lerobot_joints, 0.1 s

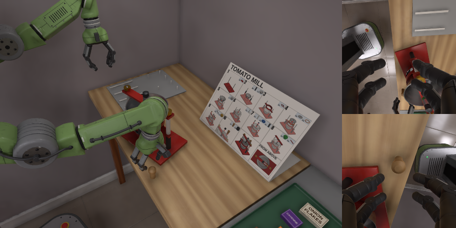R joints 23 -24 77 43 146 124 -64, 447 -308 93, 0 17 -99, -100 1 0, 45, tips 19 -31 146, 18 31 146, -18 31 147, -18 -31 147. L joints -11 10 83 21 125 154 -69, 548 61 294, -6 -15 -99, 94 -34 0, 44, tips 18 30 147, 18 -30 146, -18 -30 146, -18 30 146. Torso joints 836. Base. Camera 92 -759 794, 55 52 -65, 68 -73 0
{"right_j1.pos": 22.7, "right_j2.pos": -23.9, "right_j3.pos": 77.1, "right_j4.pos": 42.6, "right_j5.pos": 146.1, "right_j6.pos": 123.7, "right_j7.pos": -64.2, "right_grip.pos": 36, "right_thumb_x.pos": 18.9, "right_thumb_y.pos": -30.9, "right_thumb_z.pos": 146.5, "right_index_x.pos": 18.4, "right_index_y.pos": 30.6, "right_index_z.pos": 146.4, "right_middle_x.pos": -18.4, "right_middle_y.pos": 30.7, "right_middle_z.pos": 146.7, "right_ring_x.pos": -18.4, "right_ring_y.pos": -30.6, "right_ring_z.pos": 146.6, "left_j1.pos": -11.5, "left_j2.pos": 10.5, "left_j3.pos": 83.0, "left_j4.pos": 20.5, "left_j5.pos": 125.3, "left_j6.pos": 153.8, "left_j7.pos": -69.4, "left_grip.pos": 35, "left_thumb_x.pos": 18.4, "left_thumb_y.pos": 29.7, "left_thumb_z.pos": 146.7, "left_index_x.pos": 18.4, "left_index_y.pos": -29.9, "left_index_z.pos": 146.2, "left_middle_x.pos": -18.4, "left_middle_y.pos": -29.9, "left_middle_z.pos": 146.4, "left_ring_x.pos": -18.4, "left_ring_y.pos": 29.8, "left_ring_z.pos": 146.2, "t1.pos": 835.7, "forward.pos": 0.0, "left.pos": 0.0, "turn_left.pos": 0.0}

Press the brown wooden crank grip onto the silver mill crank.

{"right_j1.pos": 22.7, "right_j2.pos": -23.9, "right_j3.pos": 76.9, "right_j4.pos": 42.7, "right_j5.pos": 146.2, "right_j6.pos": 123.4, "right_j7.pos": -64.0, "right_grip.pos": 36, "right_thumb_x.pos": 18.9, "right_thumb_y.pos": -31.0, "right_thumb_z.pos": 146.5, "right_index_x.pos": 18.4, "right_index_y.pos": 30.8, "right_index_z.pos": 146.4, "right_middle_x.pos": -18.4, "right_middle_y.pos": 30.6, "right_middle_z.pos": 146.7, "right_ring_x.pos": -18.4, "right_ring_y.pos": -30.8, "right_ring_z.pos": 146.5, "left_j1.pos": -10.6, "left_j2.pos": 8.8, "left_j3.pos": 84.0, "left_j4.pos": 21.3, "left_j5.pos": 125.8, "left_j6.pos": 153.2, "left_j7.pos": -65.8, "left_grip.pos": 35, "left_thumb_x.pos": 18.4, "left_thumb_y.pos": 30.2, "left_thumb_z.pos": 146.1, "left_index_x.pos": 18.4, "left_index_y.pos": -30.0, "left_index_z.pos": 146.2, "left_middle_x.pos": -18.4, "left_middle_y.pos": -30.2, "left_middle_z.pos": 146.1, "left_ring_x.pos": -18.4, "left_ring_y.pos": 29.9, "left_ring_z.pos": 146.2, "t1.pos": 837.2, "forward.pos": 0.0, "left.pos": 0.0, "turn_left.pos": 0.0}
